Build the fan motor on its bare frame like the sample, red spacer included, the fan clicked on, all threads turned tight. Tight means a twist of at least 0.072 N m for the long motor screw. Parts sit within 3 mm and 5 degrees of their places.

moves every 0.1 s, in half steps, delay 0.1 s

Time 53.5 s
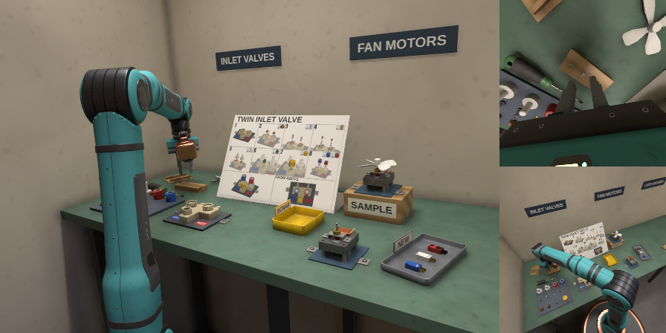C514 R435586589501600500597499526026

hold
hold
hold
R503496495
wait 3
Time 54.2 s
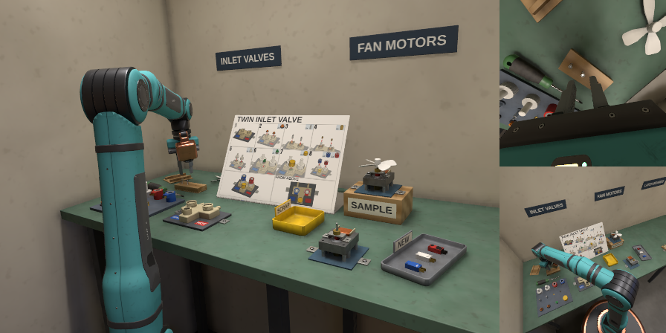C514 R435586589500600500597499526026

hold
R500516504
R497532510
R496542512
R498538508
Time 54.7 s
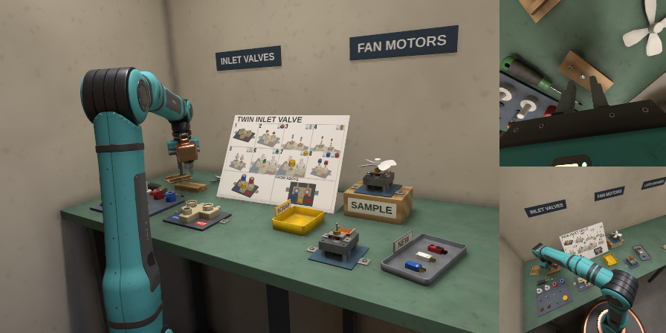C514 R435588590500600501597499526026

R499522502
hold
R499500497
hold
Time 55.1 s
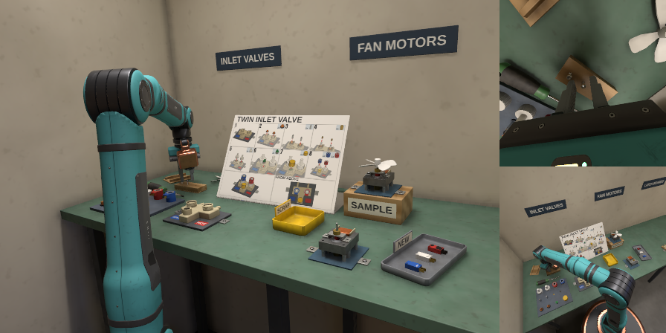C514 R435594591500600500597499526026

R501498498499500502474
hold
hold
hold
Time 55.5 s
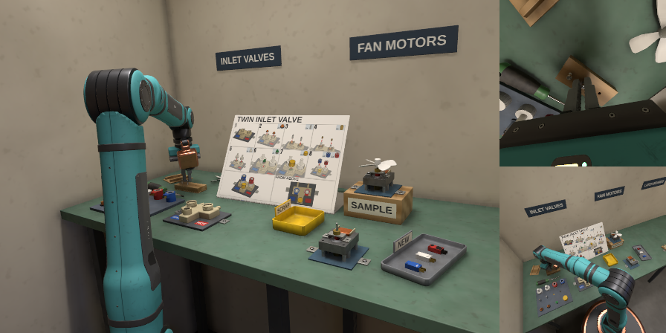C514 R435594591500600500597500526008

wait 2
R499484497
R499472497
R499456497
R502446496501498498500
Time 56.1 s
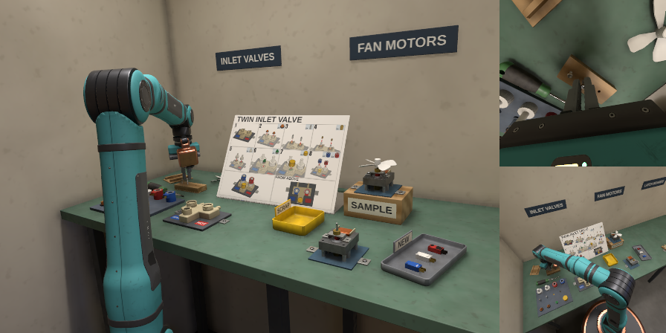C514 R434591591500600500597500526008

R508424488501496498500
R514406476500492500500
R532404449500490500500
R551418425500488500500
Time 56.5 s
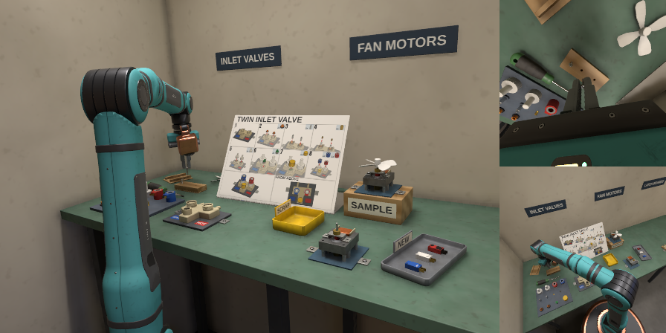C514 R436578589500600500596500529008

R566448403500488500500
R574472391500488500500
R576488386500488500500
R577494384498486499500
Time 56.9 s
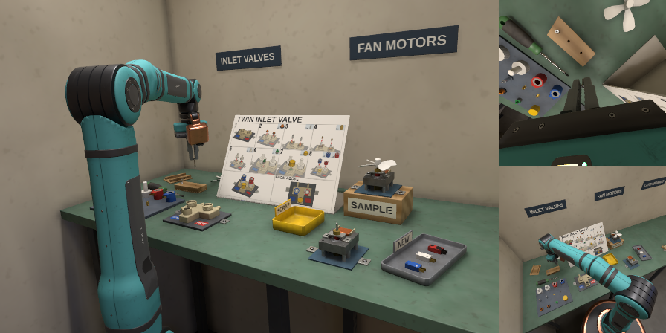C514 R447570573500600500593500536008

R578496382499486497500
R578498382499484497500
R580498383501484498500
R579500385500484500500
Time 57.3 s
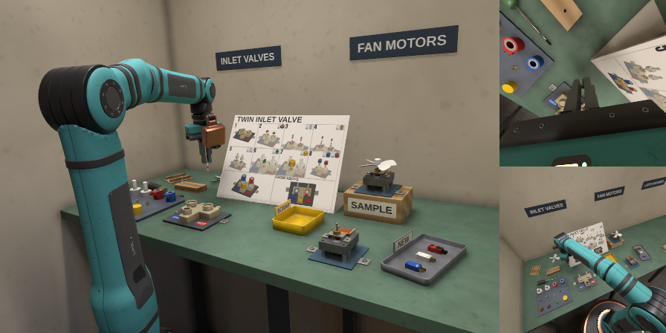C514 R461570554500600500590500544008

R579500385498486499500
R577498384498486499500
R577498384499484497500
R577498384499484497500
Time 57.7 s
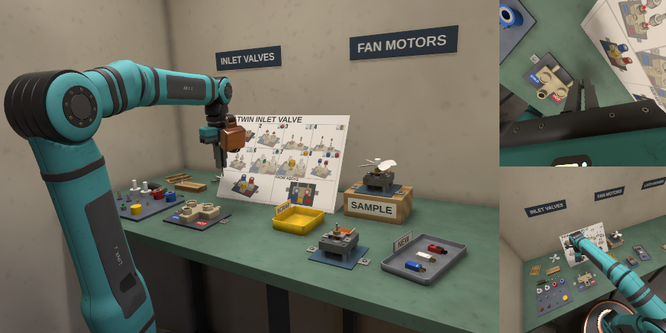C514 R475570534499600501586500552008

R579498385499484497500
R579498385499484497500
R579498385499484497500
R580498383498484499500
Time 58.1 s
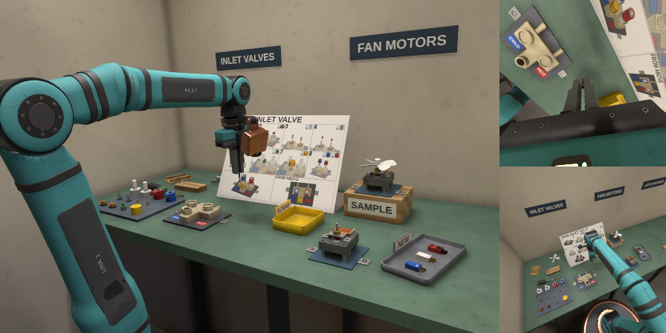C514 R489570515499600501580500560008

R580500383498484499500
R580500383498484499500
R577498384499484497500
R577498384499486497500
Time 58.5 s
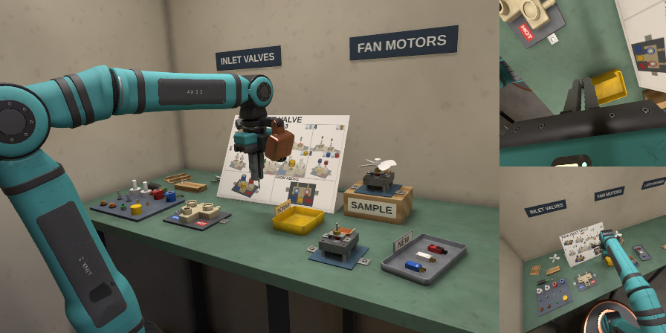C514 R502570495499600501574500568008

R579498385497486496500
R582498384496486498500
R582498384496486498500
R580500383498486499500
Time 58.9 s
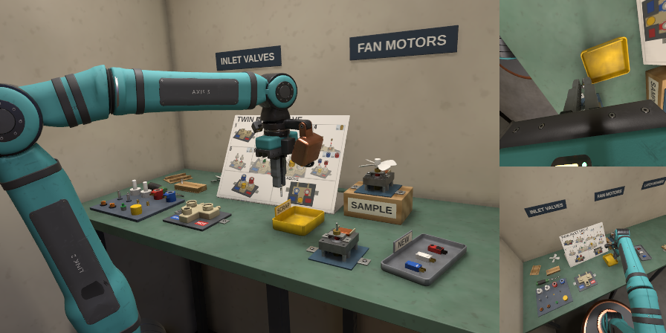C514 R516570476499600501568500574008

R578502382499486497500
R577510384499486497500
R571532397498488499500
R561554412498490499500
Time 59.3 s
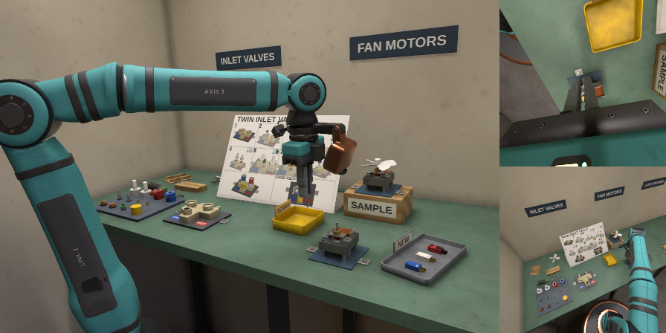C514 R530571457500600501561499579008

R540562442498492499500
R520554468
R506534487
hold
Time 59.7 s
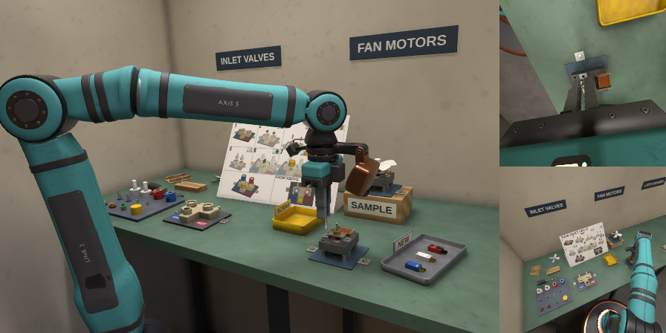C514 R536580447500600501558499582008

hold
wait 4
R497498501
R496498503
hold
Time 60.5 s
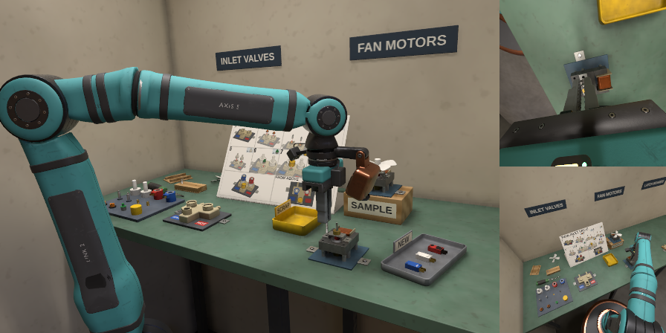C514 R537582447500600501558500582008

hold
hold
R498504499
R498508499
R498512499
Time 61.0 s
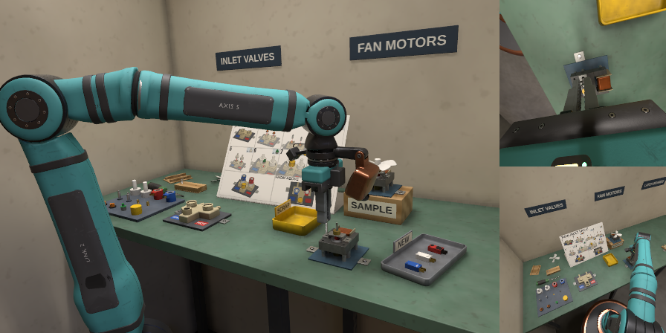C514 R536582447500600501558500582008

R498514499
R498520499
R498526499
R498526499
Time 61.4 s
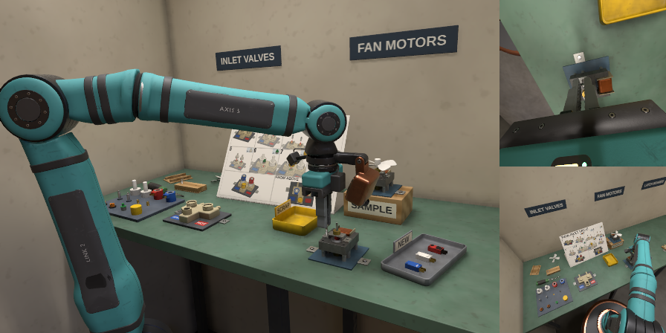C514 R536585447500600501558500582008

R498522499
R498512499
hold
hold
